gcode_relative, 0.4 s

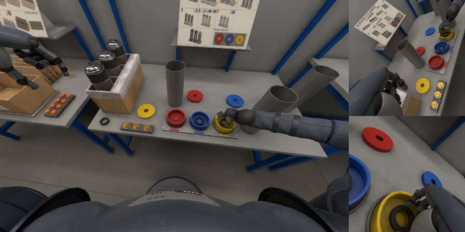R 500 -309 750, 0 0 -100, 98 -18 0, 33, tips 15 14 125, 15 78 125, 6 45 63, -10 42 56, -22 41 51. L 381 330 1154, 0 0 -100, -71 71 0, 38, tips 15 -10 125, 15 -83 126, 6 -44 74, -10 -40 66, -22 -39 60. Base. Head 0 55. Camera 122 0 1346, 57 0 -82, 0 -100 0

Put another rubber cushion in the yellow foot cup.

T1 G91 G1 X0.1 Y-0.2 Z-13.9 A0.0 B0.0 C0.0 S17.3
T2 G91 G1 X0.0 Y0.0 Z0.0 A0.0 B0.0 C0.0 S37.8
